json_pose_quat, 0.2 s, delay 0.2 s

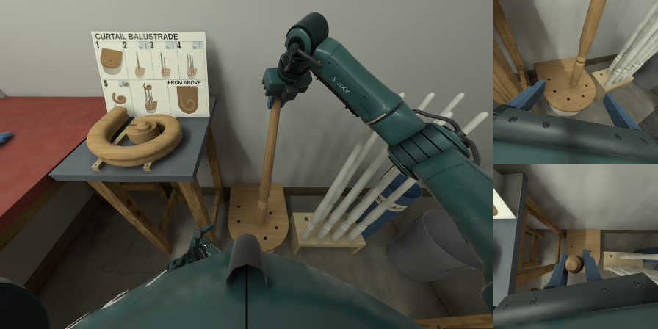R 612 -89 790, 48 12 -87, 23 -97 0, 27. L 386 93 359, 72 -50 -48, -57 -82 -1, 110. Base. Head 0 46. Camera 111 0 1038, 70 0 -72, 0 -100 0
{"right": {"position": [0.612, -0.089, 0.790], "rotation": [0.031, -0.960, -0.114, -0.255], "gripper": 0.027}, "left": {"position": [0.386, 0.093, 0.359], "rotation": [0.149, 0.819, -0.261, 0.490], "gripper": 0.110}, "base": [0.000, 0.000, 0.000], "head": [0.000, 0.798]}

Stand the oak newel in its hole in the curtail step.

{"right": {"position": [0.615, -0.088, 0.778], "gripper": 0.000}, "left": {"position": [0.386, 0.093, 0.360], "rotation": [0.149, 0.818, -0.261, 0.490]}}
